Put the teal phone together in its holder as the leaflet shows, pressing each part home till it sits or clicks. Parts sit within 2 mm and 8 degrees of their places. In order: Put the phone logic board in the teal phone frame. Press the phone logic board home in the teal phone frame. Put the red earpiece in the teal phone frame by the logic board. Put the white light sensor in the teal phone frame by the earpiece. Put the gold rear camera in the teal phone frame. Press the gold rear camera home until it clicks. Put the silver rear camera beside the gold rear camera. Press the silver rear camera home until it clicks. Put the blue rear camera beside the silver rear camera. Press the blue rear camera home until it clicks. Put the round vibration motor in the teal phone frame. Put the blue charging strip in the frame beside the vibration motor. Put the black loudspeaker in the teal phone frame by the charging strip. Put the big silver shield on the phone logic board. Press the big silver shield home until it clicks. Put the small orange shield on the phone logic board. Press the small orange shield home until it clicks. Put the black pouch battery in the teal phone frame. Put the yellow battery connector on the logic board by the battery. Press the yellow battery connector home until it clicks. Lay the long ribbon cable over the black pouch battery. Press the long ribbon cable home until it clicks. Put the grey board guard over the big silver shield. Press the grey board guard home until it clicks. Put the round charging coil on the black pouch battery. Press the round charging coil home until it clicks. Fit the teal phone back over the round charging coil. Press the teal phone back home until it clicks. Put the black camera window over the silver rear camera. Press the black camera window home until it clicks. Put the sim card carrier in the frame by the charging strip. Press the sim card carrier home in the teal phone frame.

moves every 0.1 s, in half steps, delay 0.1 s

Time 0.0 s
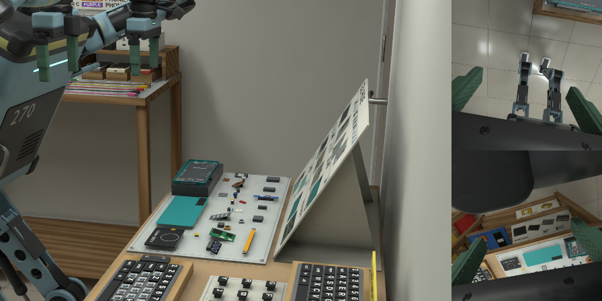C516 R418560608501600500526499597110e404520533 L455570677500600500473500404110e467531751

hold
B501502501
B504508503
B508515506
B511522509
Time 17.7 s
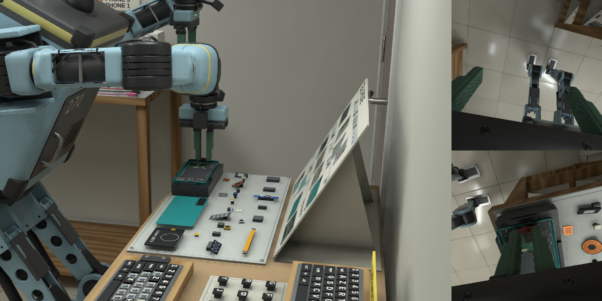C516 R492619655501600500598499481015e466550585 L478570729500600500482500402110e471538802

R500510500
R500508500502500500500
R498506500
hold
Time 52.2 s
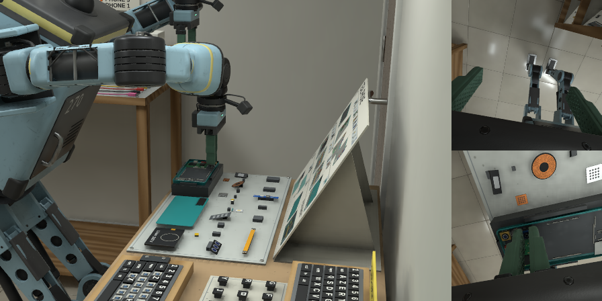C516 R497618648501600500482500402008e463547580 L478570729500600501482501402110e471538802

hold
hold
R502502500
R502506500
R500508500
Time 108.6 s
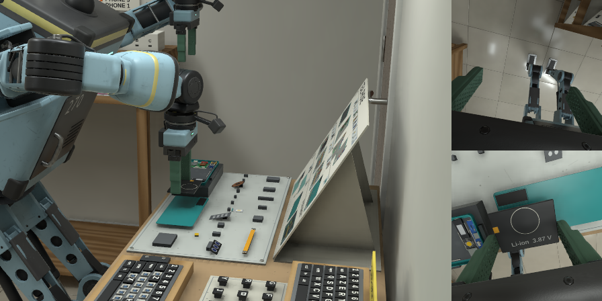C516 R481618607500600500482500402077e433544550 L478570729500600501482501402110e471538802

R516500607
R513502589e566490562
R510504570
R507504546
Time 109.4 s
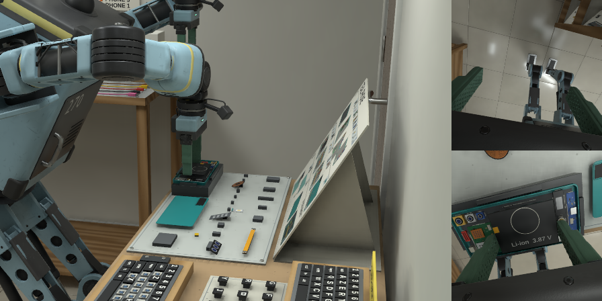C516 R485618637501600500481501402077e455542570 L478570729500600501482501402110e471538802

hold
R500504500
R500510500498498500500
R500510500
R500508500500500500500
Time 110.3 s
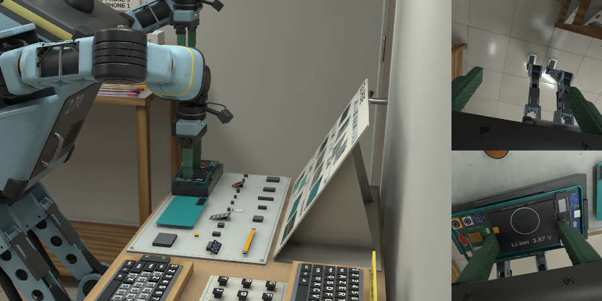C516 R486621637501600500481500402077e456543570 L478570729500600500482500402110e471538802

R500500500500500500510
R500500500500500500504
R500498498
R500494498
R502492500
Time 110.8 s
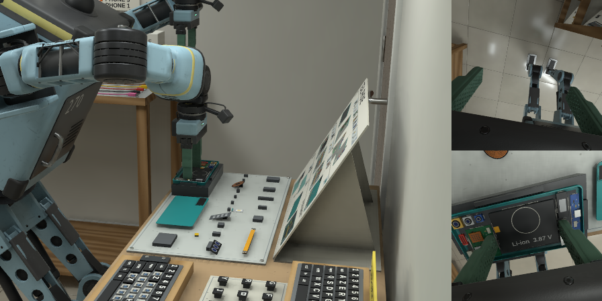C516 R486621637501600500481500402081e456543570 L478570729500600500482500402110e471538802

R508494500
R514498497
R510502497
R504502500
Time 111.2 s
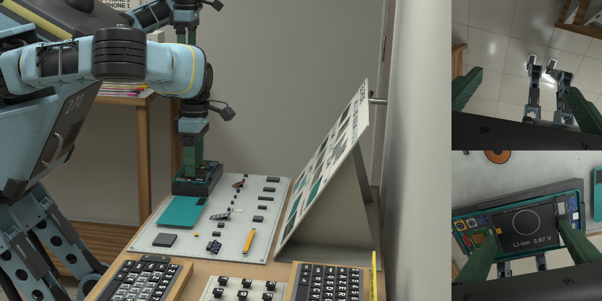C516 R487619637501600500481500402081e456543570 L478570729500600500482500402110e471538802

hold
R500500500500500500467
hold
R500500500
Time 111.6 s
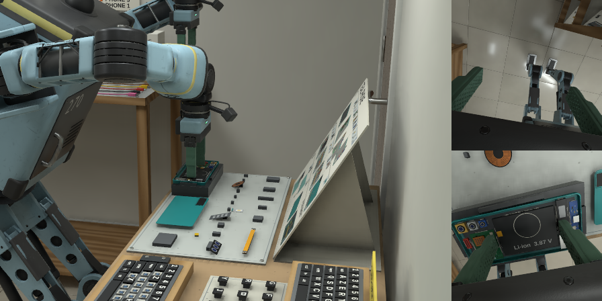C516 R488620637501600500481500402078e456543570 L478570729500600500482500402110e471538802

hold
hold
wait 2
R500502500
R500506500
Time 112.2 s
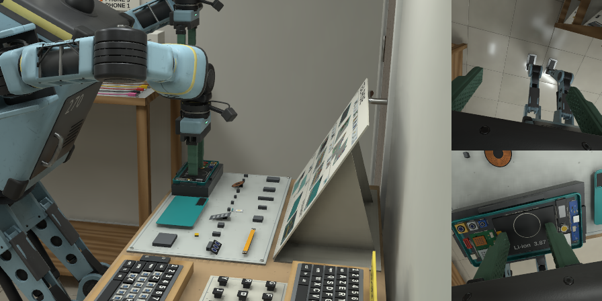C516 R488620636501600500481500402048e456543570 L478570729500600500482500402110e471538802

R500506500
R500504500
hold
hold
R500494494500504500500
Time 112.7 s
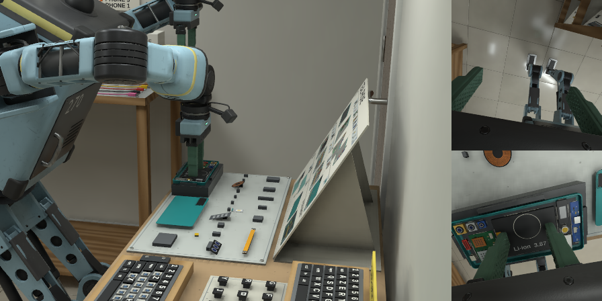C516 R488620637501600500481500402048e456544570 L478570729500600500482500402110e471538802

R501486484500510500500
R502486460500522500500
R502492434500536500468e460494458
R503498406500550500500e443498445
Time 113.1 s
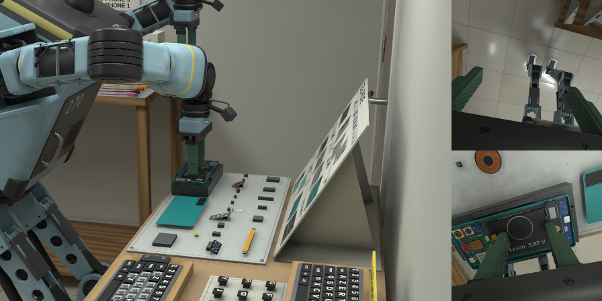C516 R488618632501600500473500404048e453543567 L478570729500600500482500402110e471538802

R504498388500560500500e430504438
R503500382500564500500e429512442
R505498382500566500500e429510450
R503502380500566502500e436512459
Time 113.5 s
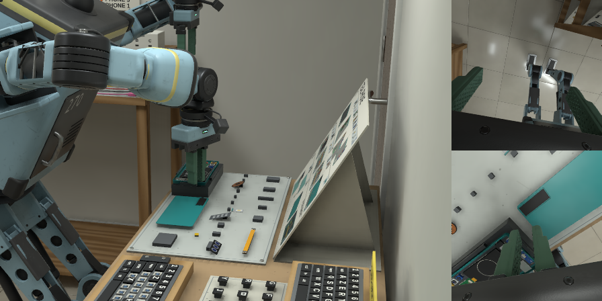C516 R489618609501600501435501424016e439544554 L478570729500600500482500402110e471538802

R505502382498566500500e440514465
R506502384498564500500e444512471
R502506390498560500500e455512478
R503510412498548500500
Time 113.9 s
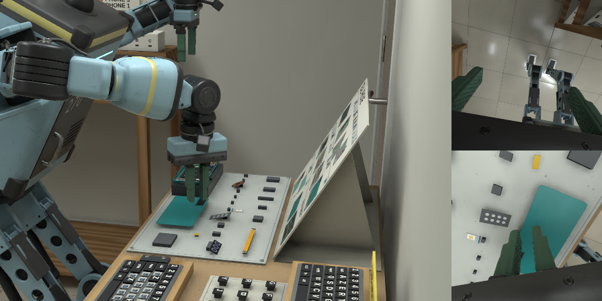C516 R490618586501600501408501460016e425547546 L478570729500600500482500402110e471538802

R504514434500536500500
R502516458500522500500
R501514480498512500500
R500508494
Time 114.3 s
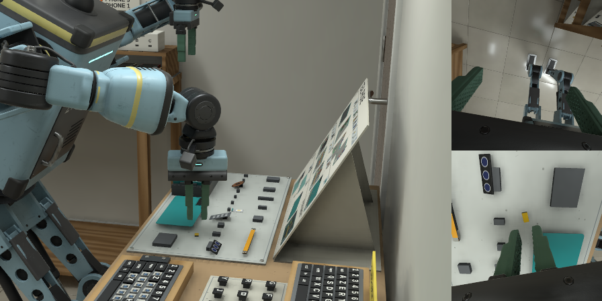C516 R491621567501600501400501494016e420549543 L478570729500600500482500402110e471538802

hold
R500502500
hold
hold
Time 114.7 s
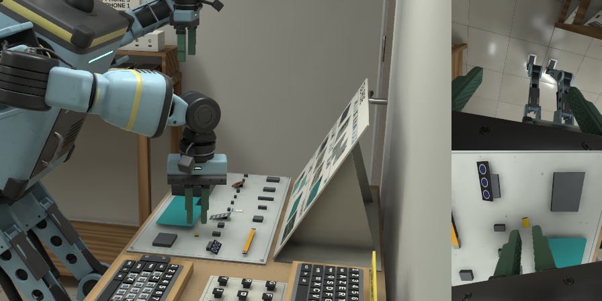C516 R491622566501600500400501497016e420550543 L478570729500600500482500402110e471538802

R500508500
R500516500
R500522500502502500500
R500522500
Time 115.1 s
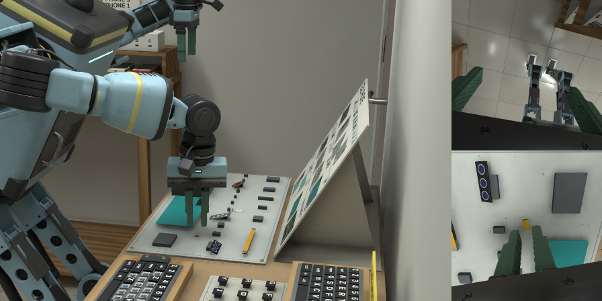C516 R491624566501600500400501497016e420550543 L478570729500600500482500402110e471538802

R500518500
R500512500
R500508500
hold
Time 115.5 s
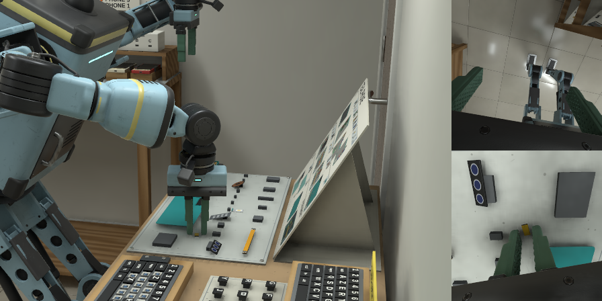C516 R491628566501600501400501497016e421552543 L478570729500600500482500402110e471538802

hold
R500502500500500500490
hold
hold
hold
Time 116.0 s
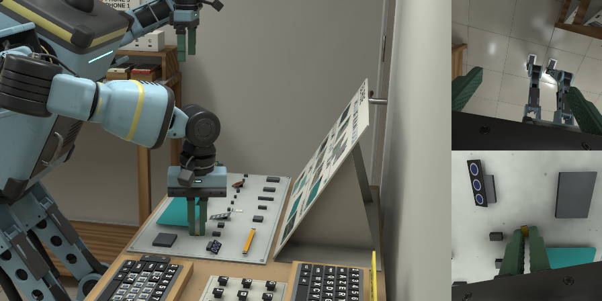C516 R491628566501600501400501497007e421552543 L478570729500600500482500402110e471538802

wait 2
R498490500500498500500
R498478504500494500500
R501466520500480500500
R502462538500462500500e506480506
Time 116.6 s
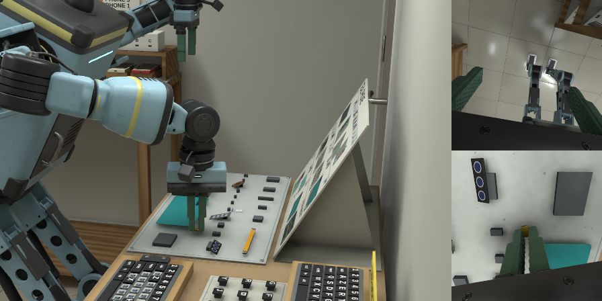C516 R491625567501600501400501493007e420551543 L478570729500600500482500402110e471538802

R503466556500442500500e517480509
R502476568500428502500e527486513
R500484574500420502500e531490514
R500488576500418500500e535486518
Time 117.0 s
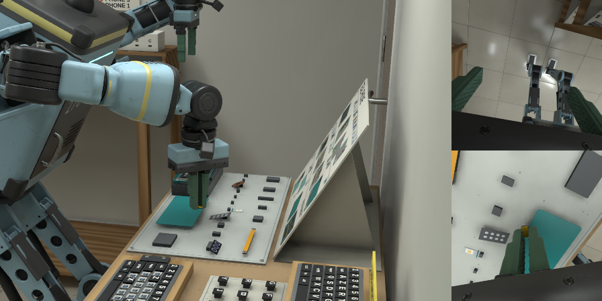C516 R491619578500600501411501455007e424548545 L478570729500600501482500402110e471538802

R500496578500418500500e537486520
R502498578502418500500
R502500576502418502500
R500500578500418502500
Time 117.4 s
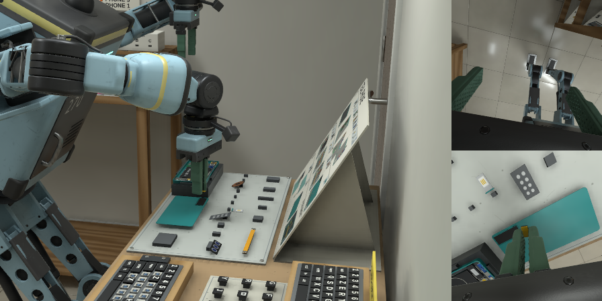C516 R491617597500600500462500408007e432545550 L478570729500600501482501402110e471538802

R500500578500418500500
R500500578502418500500e544490534
R500500576502418500500
R500500576500418500500
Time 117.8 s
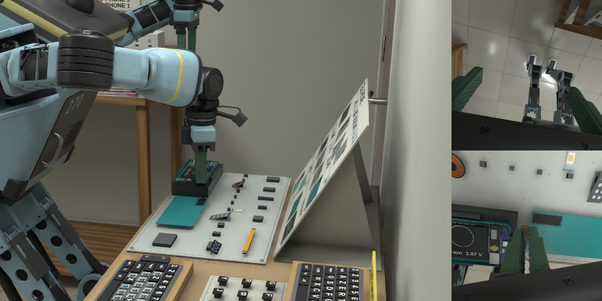C516 R491618614500600500524500403007e442544557 L478570729500600501482501402110e471538802

R502500578500416500500
R502500578502418500500e544500544
R502502574502422500500e540498544
R500502570502426500500e539500546
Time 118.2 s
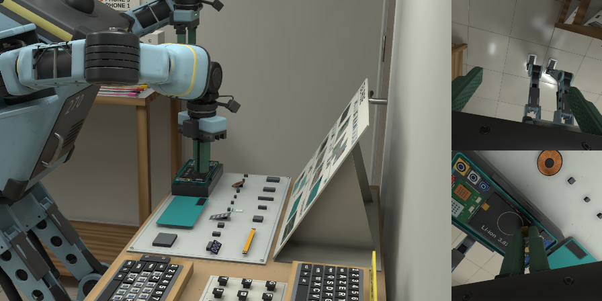C516 R491617632500600500577500436007e453544566 L478570729500600501482501402110e471538802

R499504558502436500500
R500502544502452498500
R502502530500468498500
R501504518500482500500
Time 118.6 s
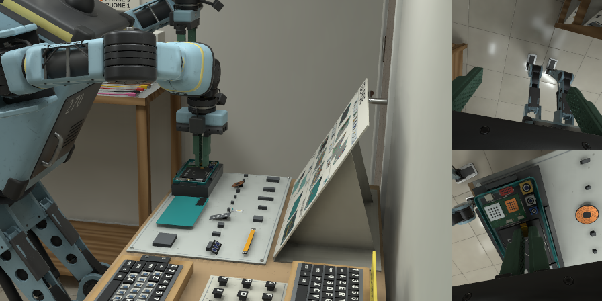C516 R491618643501600500597499475007e459545575 L478570729500600501482501402110e471538802

R500502508500492500500
hold
hold
hold
R500504498
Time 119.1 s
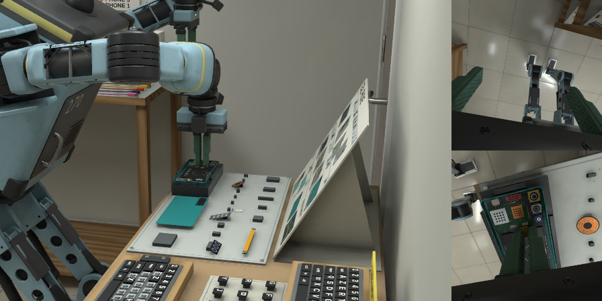C516 R491618645501600500598499481007e461545577 L478570729500600500482500402110e471538802

R500508498502498500500
R500510500
R500508500
hold
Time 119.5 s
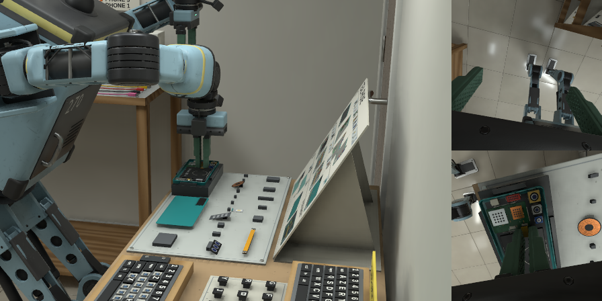C516 R491620645501600501598499482007e461546577 L478570729500600500482500402110e471538802

R500502500
hold
R500500500498500500505
hold
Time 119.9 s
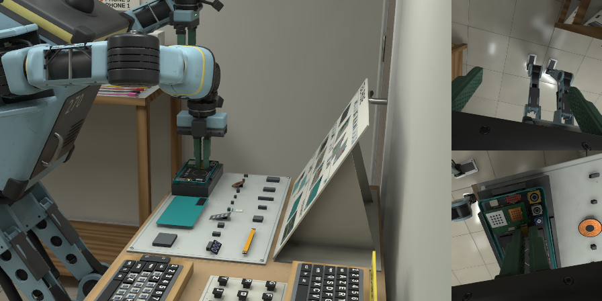C516 R491620645501600501598499482007e461546577 L478570729500600500482500402110e471538802

hold
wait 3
R500496500
R500490502
R500492508
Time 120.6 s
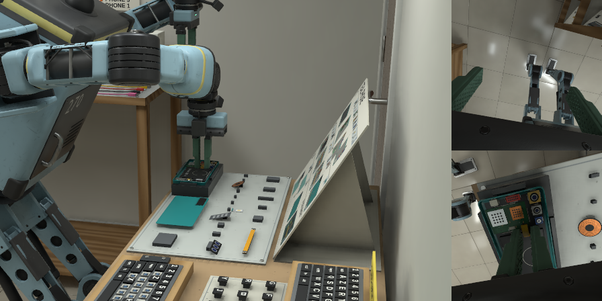C516 R491620645501600500598499482012e461546577 L478570729500600500482500402110e471538802

R503500514500502500500
R503502512
hold
hold
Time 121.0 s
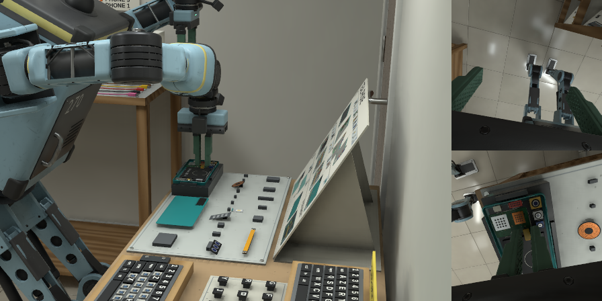C516 R492619647501600500598499481012e462546579 L478570729500600500482500402110e471538802

R500500500500500500488
R500500500
hold
hold
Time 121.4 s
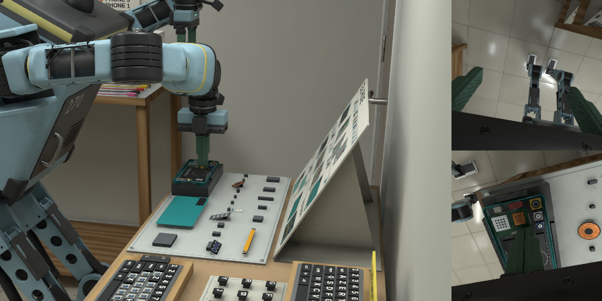C516 R492619647501600500598499481000e462546579 L478570729500600500482500402110e471538802

hold
R500508500
R500514500
R500514500
R500514500
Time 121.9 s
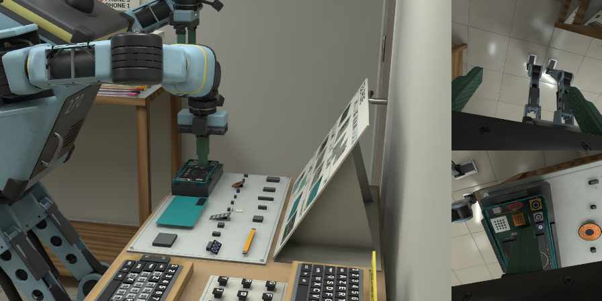C516 R492620647501600500598499481000e462546579 L478570729500600500482500402110e471538802

hold
hold
R500502498
R502492492
R508486467e483488477
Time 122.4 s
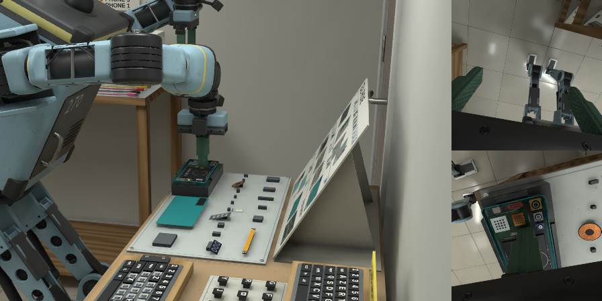C516 R492620647501600500598499481000e462546579 L478570729500600500482500402110e471538802

R515486439502500500516e470488460
R523494413
R528500394
R530500388
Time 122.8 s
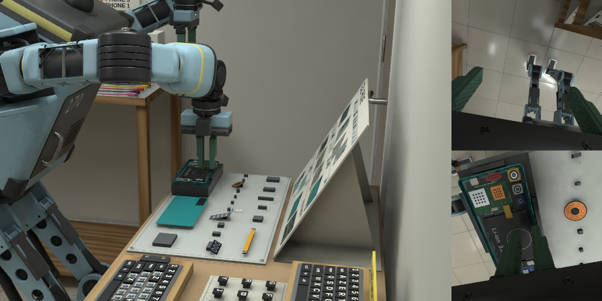C516 R495618635501600501598499481016e456545570 L478570729500600500482500402110e471538802

R530500384
R528500384
R528500386498500500500e462502466
R530500386
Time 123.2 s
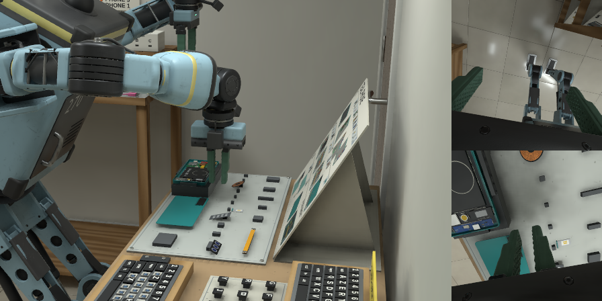C516 R502618609501600501598499481016e445548558 L478570729500600500482500402110e471538802

R530500386
R530500386
R530502386
R528502390
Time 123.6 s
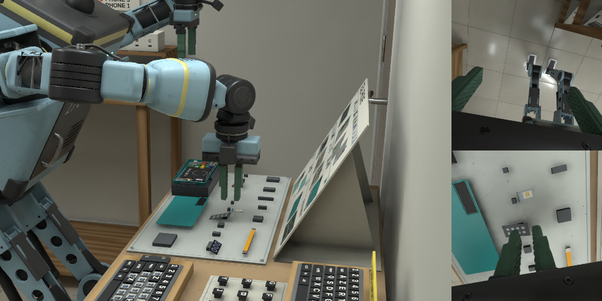C516 R508618584501600501598499481016e439550553 L478570729500600500482500402110e471538802

R526504398e502508500
R521506415e508506504
R516510435e510504505
R512512459e512508505
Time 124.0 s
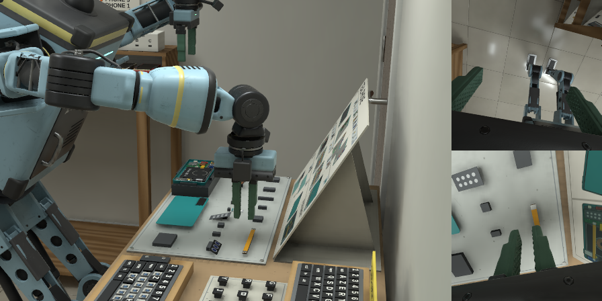C516 R514618563501600501598499481016e438552553 L478570729500600500482500402110e471538802

R507508480
R502506492500500500500
hold
hold
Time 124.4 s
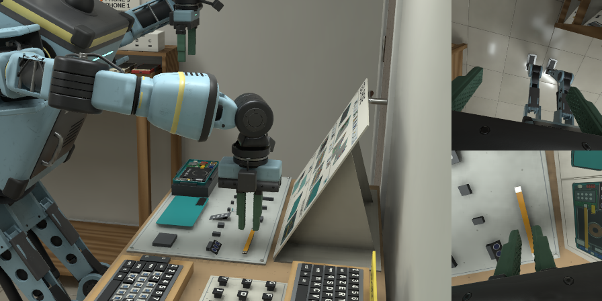C516 R516620555501600501598499481016e440553553 L478570729500600500482500402110e471538802

hold
hold
R502510500
R502518500
R502522500
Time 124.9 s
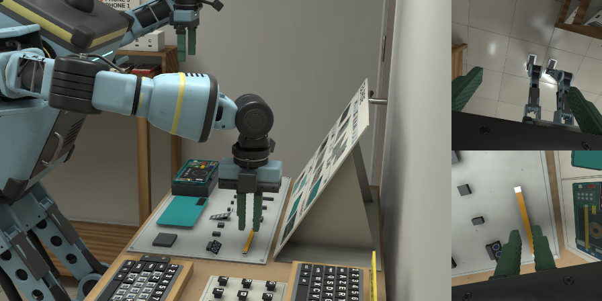C516 R516621555501600501598499481016e440554553 L478570729500600500482500402110e471538802

R502520500
R500516500
R500512500
R500508500
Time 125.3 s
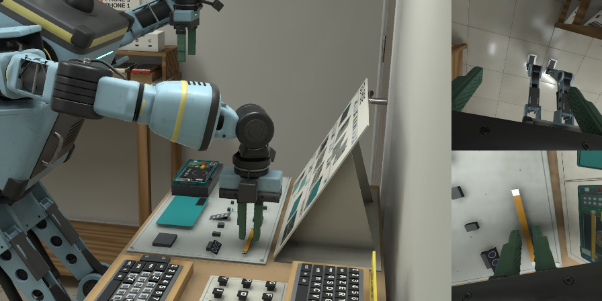C516 R516626555501600501598499481016e441556554 L478570729500600500482500402110e471538802

hold
hold
R500500500500500500490
hold
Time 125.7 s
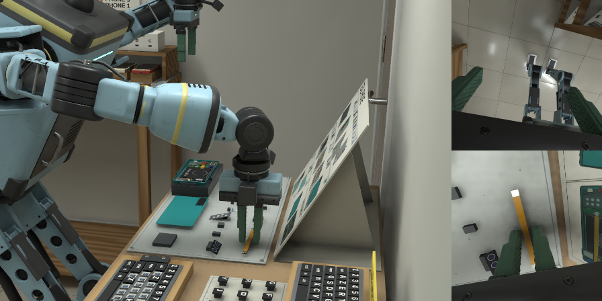C516 R516627555501600500598499481016e441556554 L478570729500600500482500402110e471538802

hold
hold
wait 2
R498490502
R496478508
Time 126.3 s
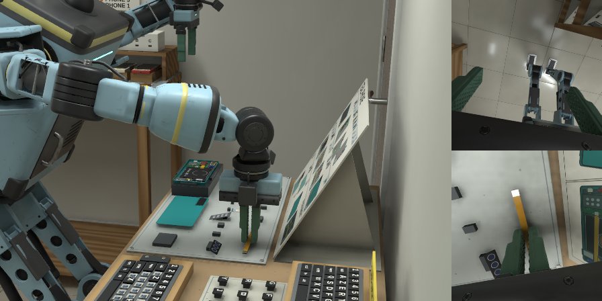C516 R516627555501600500598499481007e441556554 L478570729500600500482500402110e471538802

R489468527
R481466551
R470472578
R462480602e486480493
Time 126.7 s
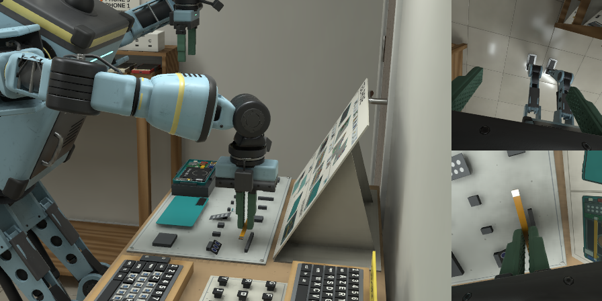C516 R514621561501600500598499481007e438553552 L478570729500600500482500402110e471538802

R458488612e494480498
R456496617e502482504
R454500619
R454500619
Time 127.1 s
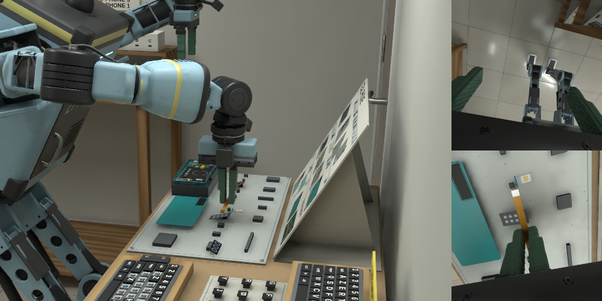C516 R505618585501600500598499481007e437549552 L478570729500600500482500402110e471538802

R456502619
R456500619500498500500
R456500615e544488536
R460502606e546486542
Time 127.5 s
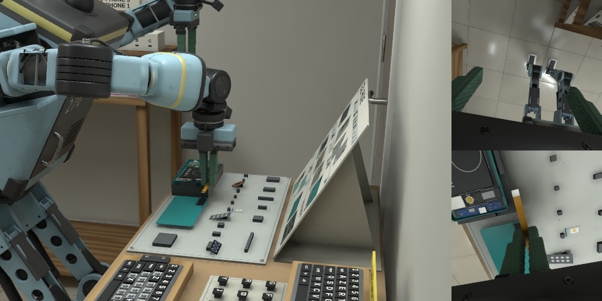C516 R494618612501600500598499482007e443547557 L478570729500600501482501402110e471538802

R467502588e540490540
R474502570e534494534
R482504545
R489506525
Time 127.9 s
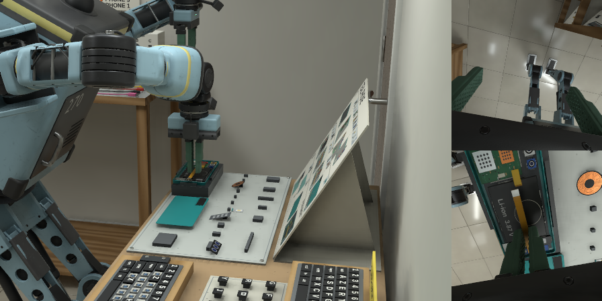C516 R487618631501600500598499482007e452545566 L478570729500600500482500402110e471538802

R495504510
hold
R502500500502500500500
hold
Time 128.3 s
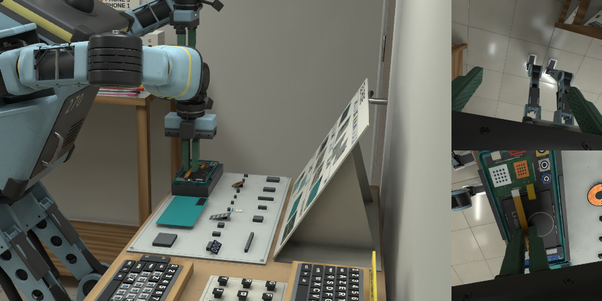C516 R485619635501600500598499482007e454545567 L478570729500600501482501402110e471538802

R500500500
R500502500
R500506500
R502506500
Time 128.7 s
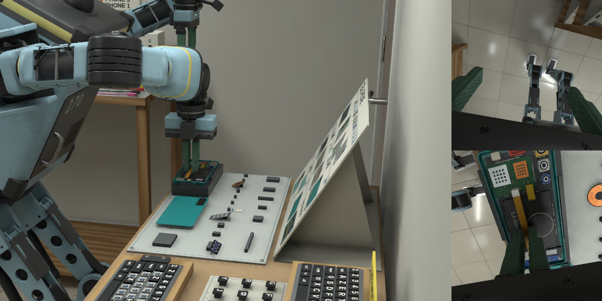C516 R485619635501600501598499482007e454545567 L478570729500600500482500402110e471538802

R502504502
R500504502
hold
hold
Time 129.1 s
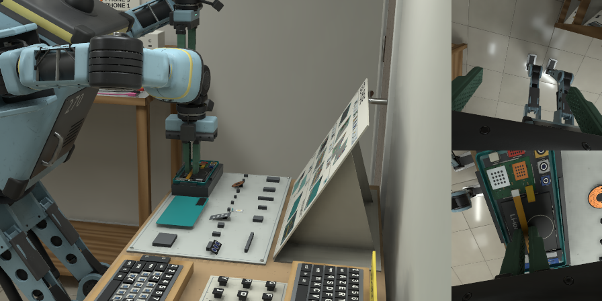C516 R485620635501600501598499482007e454546567 L478570729500600500482500402110e471538802

R500500500500500500506
hold
hold
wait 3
R500496500
